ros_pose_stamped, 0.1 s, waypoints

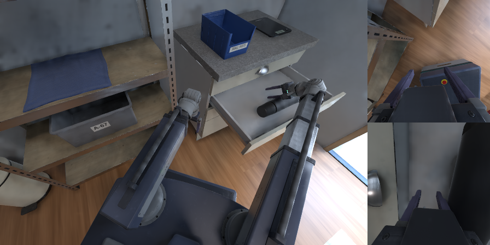R 793 -271 603, 48 48 -74, -52 -52 -68, 40. L 455 120 540, -1 0 -100, -12 -99 0, 80. Camera 28 21 1228, 54 17 -83, 30 -95 0
right_pose: {position: {x: 0.7929, y: -0.2705, z: 0.6029}, orientation: {x: -0.861, y: 0.356, z: -0.140, w: 0.336}}
right_gripper: {position: 0.0397}
left_pose: {position: {x: 0.4546, y: 0.1204, z: 0.5400}, orientation: {x: -0.998, y: 0.062, z: 0.003, w: 0.001}}
left_gripper: {position: 0.0800}

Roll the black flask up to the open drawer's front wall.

right_pose: {position: {x: 0.7722, y: -0.2907, z: 0.6222}, orientation: {x: -0.842, y: 0.348, z: -0.159, w: 0.381}}
right_gripper: {position: 0.0400}
left_pose: {position: {x: 0.4539, y: 0.1204, z: 0.5399}, orientation: {x: -0.998, y: 0.062, z: 0.003, w: 0.001}}
